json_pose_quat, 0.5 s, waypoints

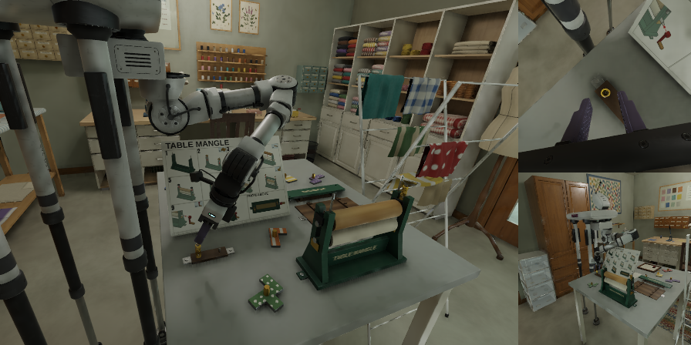R 292 -216 90, -37 21 -91, 50 87 0, 38. Base. Camera 211 -761 500, 36 85 -39, 93 -37 6
{"arm": {"position": [0.292, -0.216, 0.090], "rotation": [0.208, -0.252, -0.944, -0.053], "gripper": 0.038}, "base": [0.000, 0.000, 0.000]}

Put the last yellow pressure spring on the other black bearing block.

{"arm": {"position": [0.283, -0.211, 0.051], "rotation": [0.207, -0.252, -0.944, -0.053]}}
